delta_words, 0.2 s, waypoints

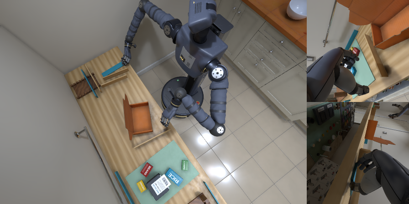R -345 1182 791, -69 50 -53, 57 -8 -82, 43, tips 14 18 124, 20 79 125, 4 75 124, -12 71 122, -27 73 109. L 60 998 200, 17 90 -39, 84 7 54, 75, tips 15 -2 125, 21 -91 125, 4 -92 125, -13 -92 122, -27 -92 108. Base. Camera 1995, -5 95 31, 100 5 0

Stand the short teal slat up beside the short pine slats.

R right 32 down 1 away 11 tipaway 0 close 15t501507499i501493500m500500500r500500500l500500500 L right 0 open 1t500500500i500500500m500500500r500500500l500499499 B500500500
